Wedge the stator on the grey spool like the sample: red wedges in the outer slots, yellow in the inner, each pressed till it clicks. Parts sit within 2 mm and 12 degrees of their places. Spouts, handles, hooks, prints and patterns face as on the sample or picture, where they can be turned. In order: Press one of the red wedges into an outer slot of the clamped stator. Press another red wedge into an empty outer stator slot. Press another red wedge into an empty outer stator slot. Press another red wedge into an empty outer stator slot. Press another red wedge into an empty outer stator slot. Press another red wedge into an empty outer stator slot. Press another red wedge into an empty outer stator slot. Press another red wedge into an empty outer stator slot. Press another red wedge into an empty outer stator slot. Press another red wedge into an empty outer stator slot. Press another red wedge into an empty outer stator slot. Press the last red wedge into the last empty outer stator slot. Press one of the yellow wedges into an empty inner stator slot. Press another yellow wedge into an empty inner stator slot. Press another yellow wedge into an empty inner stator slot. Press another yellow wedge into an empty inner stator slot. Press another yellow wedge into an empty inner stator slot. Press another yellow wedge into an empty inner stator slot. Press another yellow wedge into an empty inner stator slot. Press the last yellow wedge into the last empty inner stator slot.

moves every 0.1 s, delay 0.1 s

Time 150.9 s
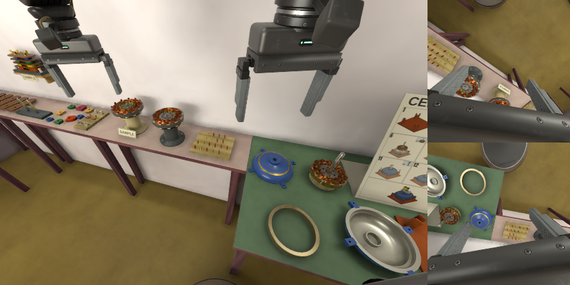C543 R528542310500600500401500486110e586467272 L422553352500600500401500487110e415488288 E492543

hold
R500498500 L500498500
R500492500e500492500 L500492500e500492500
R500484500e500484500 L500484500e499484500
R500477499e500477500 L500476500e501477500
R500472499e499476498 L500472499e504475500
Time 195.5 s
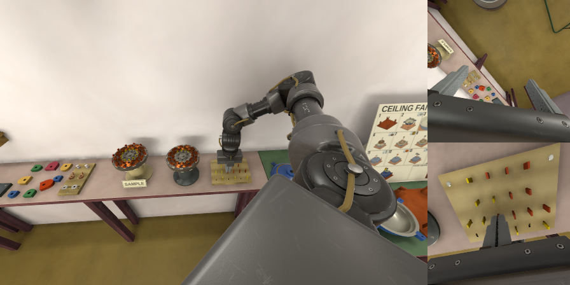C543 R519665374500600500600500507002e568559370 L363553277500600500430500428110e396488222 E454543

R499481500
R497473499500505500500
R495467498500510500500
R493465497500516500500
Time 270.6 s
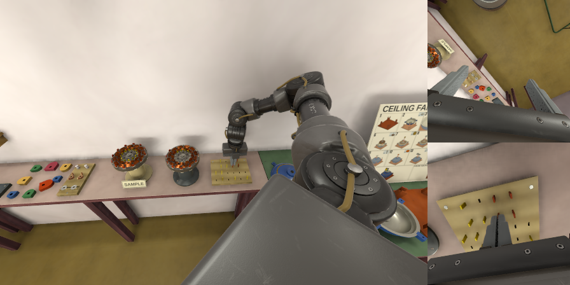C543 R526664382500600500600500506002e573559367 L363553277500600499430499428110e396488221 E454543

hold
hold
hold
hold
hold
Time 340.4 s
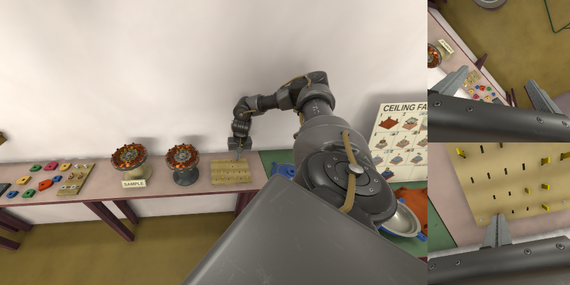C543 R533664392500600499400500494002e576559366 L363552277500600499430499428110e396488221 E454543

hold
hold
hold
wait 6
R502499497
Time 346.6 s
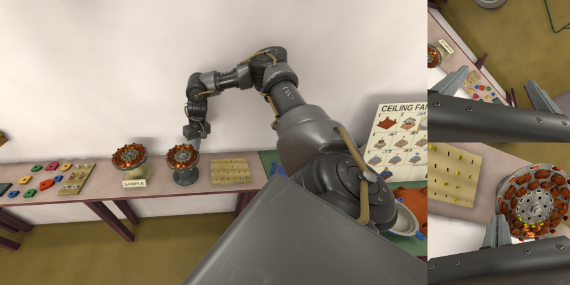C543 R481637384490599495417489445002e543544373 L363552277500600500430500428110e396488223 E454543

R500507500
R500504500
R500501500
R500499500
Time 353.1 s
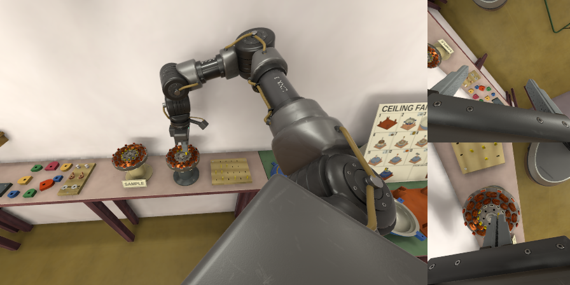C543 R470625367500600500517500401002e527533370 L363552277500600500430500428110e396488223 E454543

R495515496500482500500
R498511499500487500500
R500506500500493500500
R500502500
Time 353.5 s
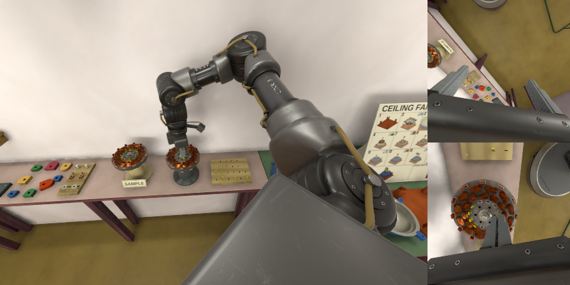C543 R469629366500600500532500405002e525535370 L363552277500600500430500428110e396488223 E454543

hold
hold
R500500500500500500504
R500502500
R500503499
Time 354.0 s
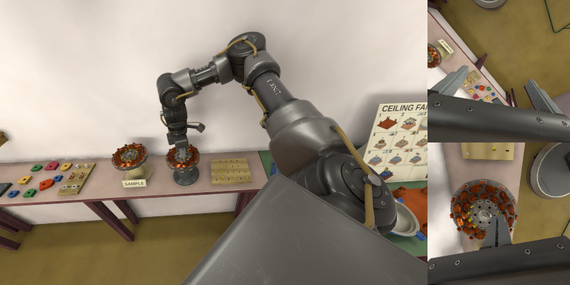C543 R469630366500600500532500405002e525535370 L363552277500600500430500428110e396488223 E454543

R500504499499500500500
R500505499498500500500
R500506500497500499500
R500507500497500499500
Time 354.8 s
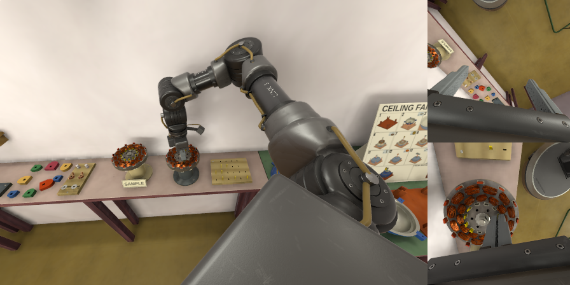C543 R469635366502600493532493406002e523539370 L363552277500600500430500428110e396488223 E454543

R501506499498500499500
R500506499498500499500
R500506500498500499500
R500507500498500500500
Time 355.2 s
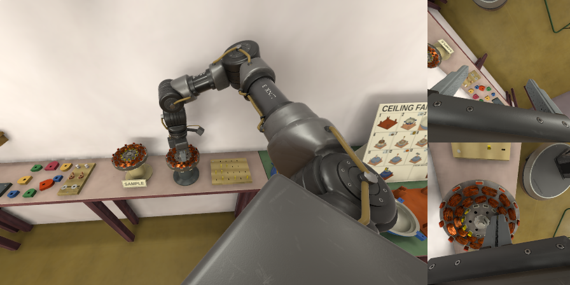C543 R469636366504600491532490406002e522540370 L363552277500600500430500428110e396488223 E454543

R501509499498500500500
R501508500498500499500
R501505500
R501503500
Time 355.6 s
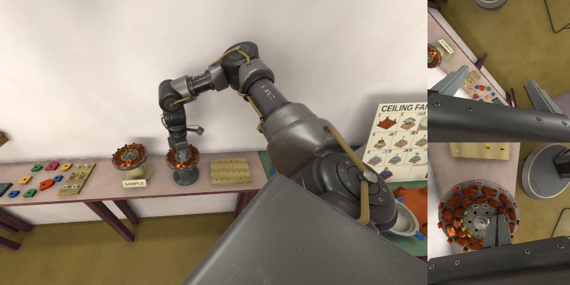C543 R469636366504599489532488406002e522541370 L363552277500600500430500428110e396488223 E454543

R501500500
R501498500
hold
hold
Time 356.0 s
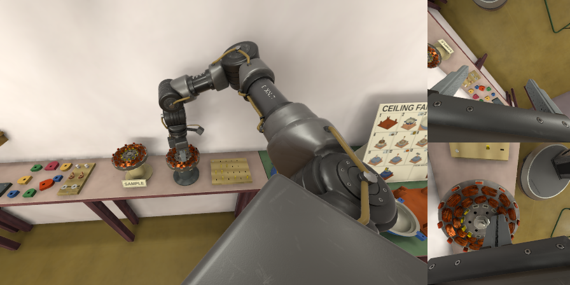C543 R469636366504599489532488406002e522541370 L363552277500600500430500428110e397488223 E454543

hold
R500499499500500500500
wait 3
R500500500500500500500
hold
hold
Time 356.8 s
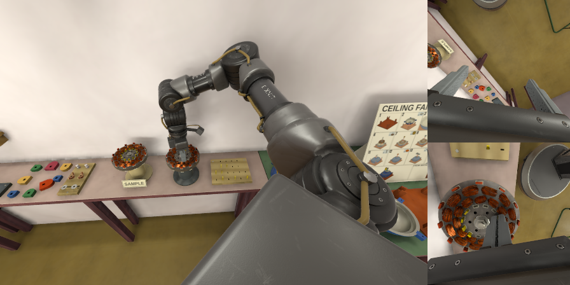C543 R469636366504599490532489406002e522541370 L363552277500600500430500428110e396488223 E454543

hold
R500500499500500500512
hold
hold
hold
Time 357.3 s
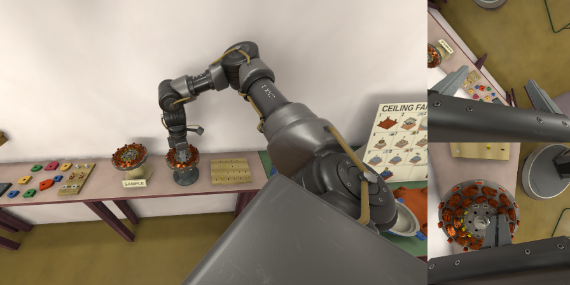C543 R469636366504599490532489406014e522541370 L363552277500600500430500428110e396488223 E454543

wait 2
R501499500
R501495501
R503491500499500500500
R508487499499497500500
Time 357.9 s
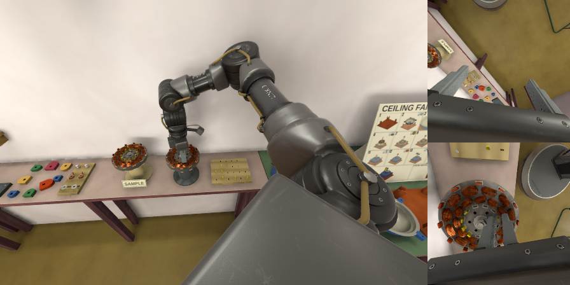C543 R469635366504599489532489406014e523540370 L363552277500600500430500428110e396488223 E454543

R516485499500493501500
R523487499501487502500
R529492498501483502500
R531497498501481502500
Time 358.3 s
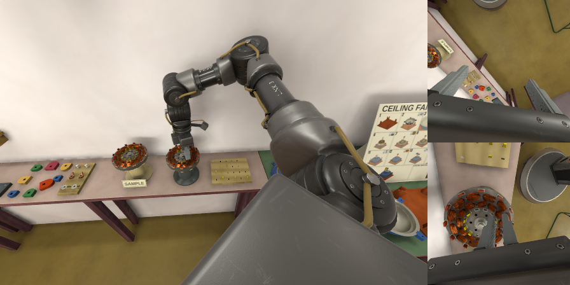C543 R476630366503599490544490411014e532537371 L363552277500600500430500428110e396488223 E454543

R532501498501480502500
R531505499501480502500
R530508498501480502500
R530511498501479502500e527503500
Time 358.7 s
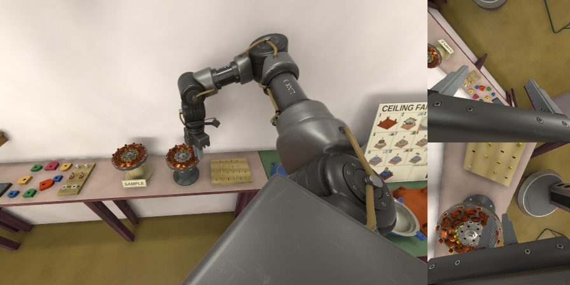C543 R489631365503600493567493426014e544537372 L363552277500600500430500428110e396488223 E454543

R529513498501479502500
R527516499501479502500
R525519499501480502500
R523522498501480501500e522519501
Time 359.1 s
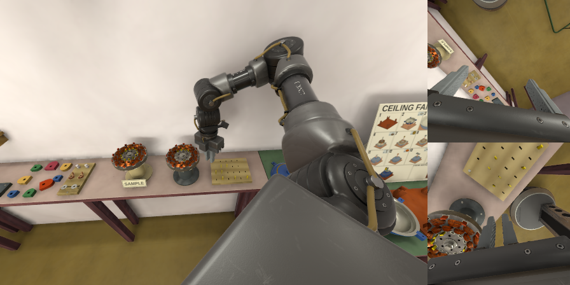C543 R501638364501600495587496451014e554540372 L363552277500600500430500428110e396488223 E454543

R520523499502480501500e518521500
R517526499502480501500e516522500
R515528499502480501500e516524500
R512528499501480501500
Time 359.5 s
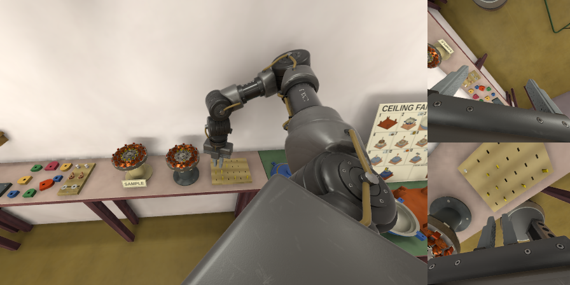C543 R508646364501600497596498474014e561549372 L363552277500600500430500428110e396488223 E454543

R510529500501480501500
R507529500502482501500
R505528500502484501500
R503523500501490501500
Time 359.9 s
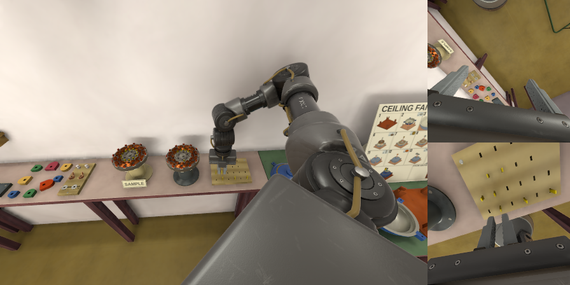C543 R512660364500600500600500502014e562557372 L363553277500600500430500428110e396488222 E454543

R501518500
R501512500e502512499
R500506499
R500502499500500500500
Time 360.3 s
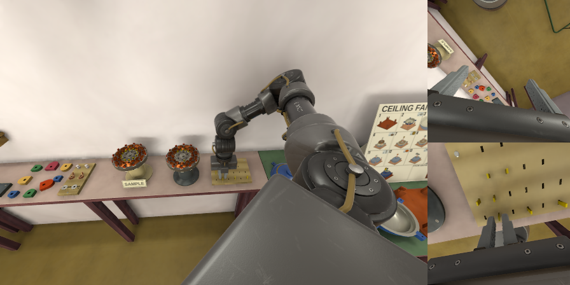C543 R512665364500600500600500506014e562561371 L363552277500600500430500428110e396488223 E454543

hold
R500500500
hold
R500500500500500500486
hold
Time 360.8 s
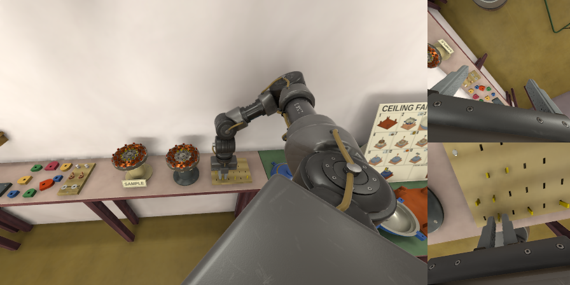C543 R512665364500600500600500506014e562561371 L363552277500600500430500428110e396488223 E454543

hold
hold
hold
R500497500
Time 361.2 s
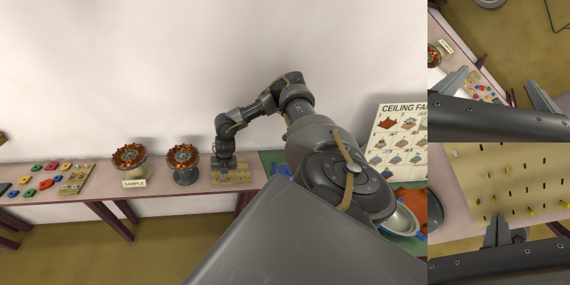C543 R512665364500600500600500506002e562561371 L363552277500600500430500428110e396488223 E454543

R500494500
R499484500
R498473500500501500500
R494462500500505500500
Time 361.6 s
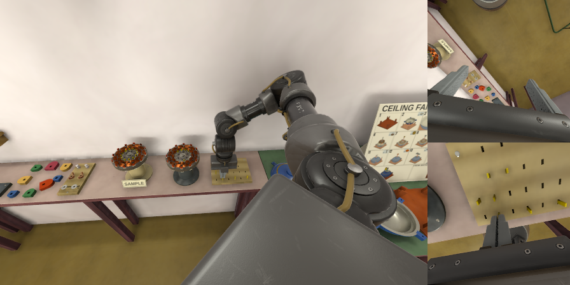C543 R512661364500600500600500506002e563558371 L363552277500600500430500428110e396488223 E454543

R490455501500510500500
R483451502500514499500
R478451503500517499500
R471456503500519499500e474468502
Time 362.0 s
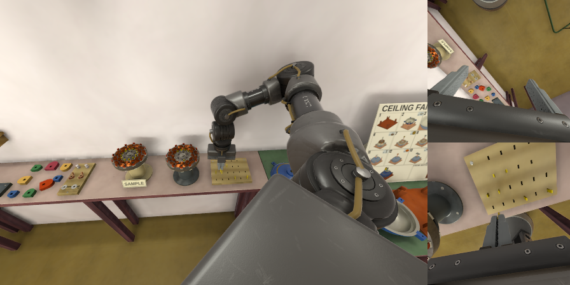C543 R506641365500600500599500488002e561549372 L363552277500600500430500428110e396488223 E454543

R466460503500519500500e469465501
R460464504500519500500e461463499
R456470505500519500500e458469498
R453480506500519500500e454479497
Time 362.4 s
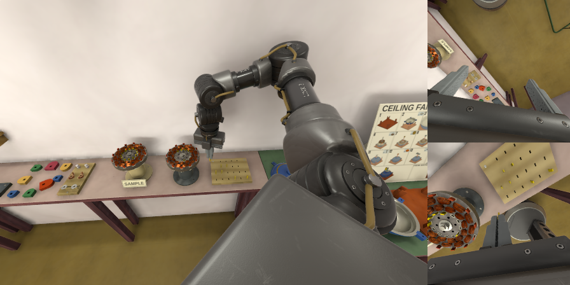C543 R493628366500600500594500466002e547536371 L363552277500600500430500428110e396488223 E454543

R452490506500519500500
R459503504500519500500
R471514503500518500500
R484517502500514501500
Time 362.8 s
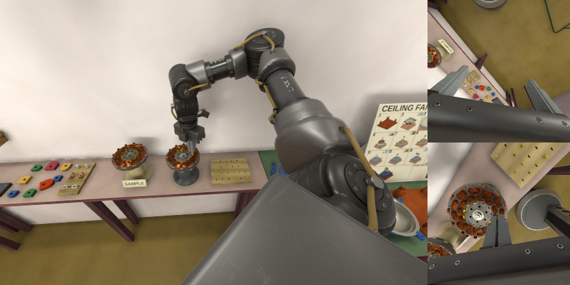C543 R476625368501600500582499442002e531535371 L363552277500600500430500428110e397488223 E454543

R494512501500508501500
R499506500
R500502500501501500500
hold
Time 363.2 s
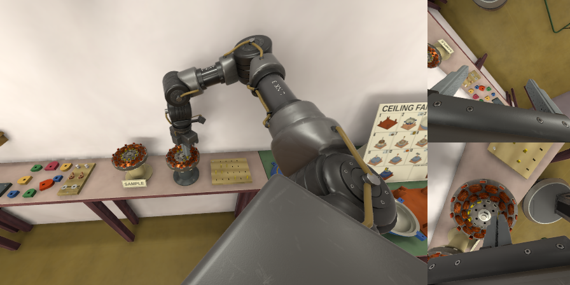C543 R473630368500600500575500434002e529537371 L363552277500600500430500428110e396488223 E454543

R500500500500500500500
hold
hold
hold
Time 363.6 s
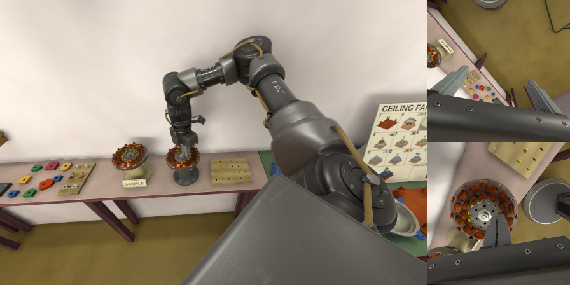C543 R473630368500600500575500434002e529537371 L363552277500600500430500428110e396488223 E454543

R500499499500500500504
R500500499
R500502500
R500504500500500499500
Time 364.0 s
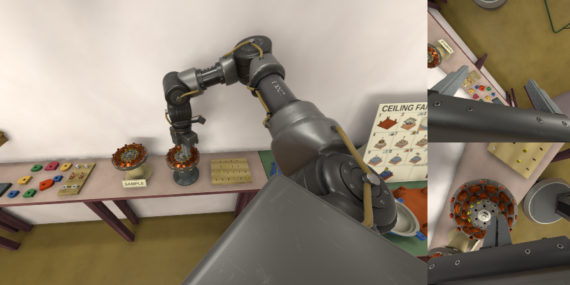C543 R473630368500600500575500434002e529538371 L363552277500600500430500428110e396488223 E454543

R500505500499500498500
R500506500498500498500
R500506500498500498500
R500506499498500498500
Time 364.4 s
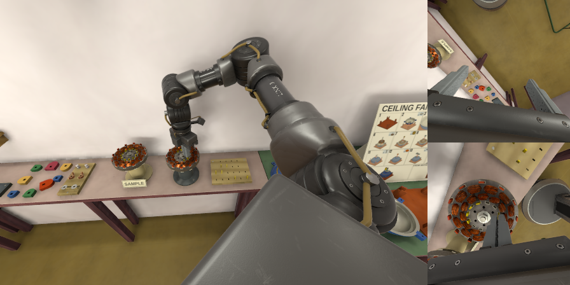C543 R473632368502600498575497434002e527539371 L363552277500600500430500428110e396488223 E454543

R500506499498500497500
R500506500498500497500
R501506500498500498500
R501506500498500499500
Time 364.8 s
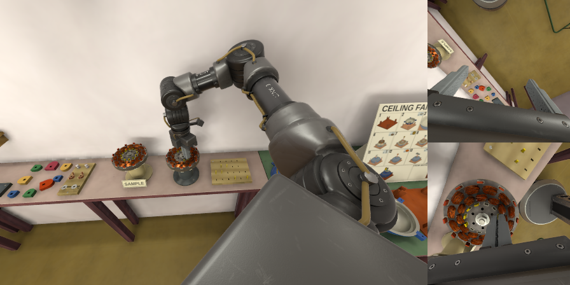C543 R473634368506600496575493434002e524540371 L363552277500600500430500428110e396488223 E454543

R501506500499500499500
R500506500499500498500
R500506500499500498500
R500508499499500498500
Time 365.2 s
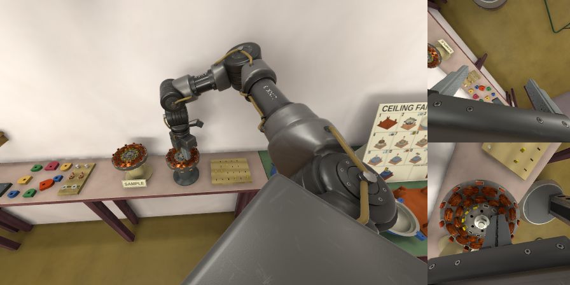C543 R473636369508600494575490434002e522542371 L363552277500600500430500428110e396488223 E454543

R501509500498500499500
R501506500498500499500
R501504500
R501501500
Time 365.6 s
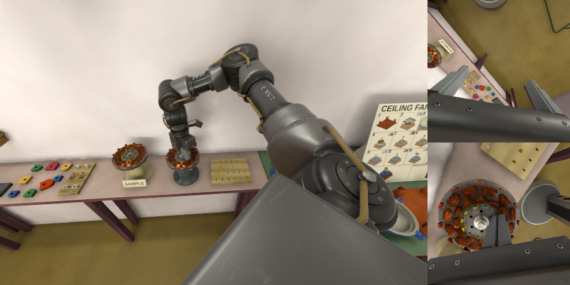C543 R473636369509599492575488434002e522542371 L363552277500600500430500428110e396488223 E454543

R501498500
R501497500
hold
hold
